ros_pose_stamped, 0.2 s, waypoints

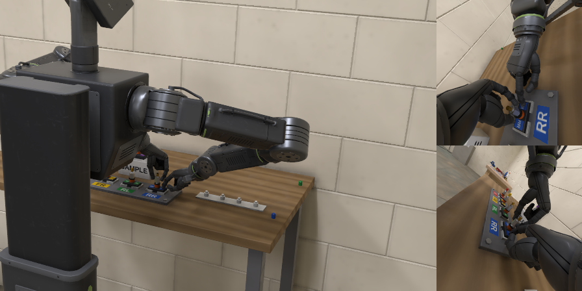R 367 -108 876, 9 21 -97, 41 88 22, 0, tips 28 65 79, 24 92 102, 5 34 54, -8 32 49, -19 31 46. L 380 -34 917, 0 0 -100, -74 67 0, 1, tips 2 -30 104, 24 -50 105, 6 -38 58, -9 -35 52, -18 -34 48. Base. Camera -1072 -769 1567, 89 33 -31, 36 -93 5
right_pose: {position: {x: 0.3673, y: -0.1081, z: 0.8764}, orientation: {x: 0.214, y: 0.970, z: 0.111, w: 0.023}}
right_gripper: {position: 0.0000}
right_thumb: {thumb_x: 0.0277, thumb_y: 0.0653, thumb_z: 0.0789}
right_index: {index_x: 0.0244, index_y: 0.0923, index_z: 0.1018}
right_middle: {middle_x: 0.0046, middle_y: 0.0337, middle_z: 0.0540}
right_ring: {ring_x: -0.0083, ring_y: 0.0315, ring_z: 0.0494}
right_little: {little_x: -0.0186, little_y: 0.0311, little_z: 0.0459}
left_pose: {position: {x: 0.3795, y: -0.0337, z: 0.9175}, orientation: {x: -0.408, y: 0.913, z: -0.001, w: 0.001}}
left_gripper: {position: 0.0014}
left_thumb: {thumb_x: 0.0021, thumb_y: -0.0298, thumb_z: 0.1042}
left_index: {index_x: 0.0241, index_y: -0.0500, index_z: 0.1046}
left_middle: {middle_x: 0.0057, middle_y: -0.0377, middle_z: 0.0583}
left_ring: {ring_x: -0.0086, ring_y: -0.0353, ring_z: 0.0522}
left_little: {little_x: -0.0177, little_y: -0.0338, little_z: 0.0476}
base: {forward: 0.0000, left: 0.0000, turn_left: 0.000}

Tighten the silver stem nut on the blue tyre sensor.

right_pose: {position: {x: 0.3672, y: -0.1094, z: 0.8731}, orientation: {x: 0.214, y: 0.971, z: 0.103, w: 0.022}}
right_index: {index_x: 0.0231, index_y: 0.0846, index_z: 0.1037}
right_middle: {middle_x: 0.0046, middle_y: 0.0328, middle_z: 0.0546}
right_ring: {ring_x: -0.0083, ring_y: 0.0316, ring_z: 0.0499}
right_little: {little_x: -0.0185, little_y: 0.0312, little_z: 0.0458}
left_pose: {position: {x: 0.3796, y: -0.0339, z: 0.9175}, orientation: {x: -0.408, y: 0.913, z: -0.001, w: 0.001}}
left_gripper: {position: 0.0094}
left_thumb: {thumb_x: 0.0125, thumb_y: -0.0242, thumb_z: 0.1043}
left_index: {index_x: 0.0144, index_y: -0.0552, index_z: 0.1047}
left_middle: {middle_x: 0.0057, middle_y: -0.0378, middle_z: 0.0577}
left_ring: {ring_x: -0.0088, ring_y: -0.0353, ring_z: 0.0513}
left_little: {little_x: -0.0177, little_y: -0.0338, little_z: 0.0472}
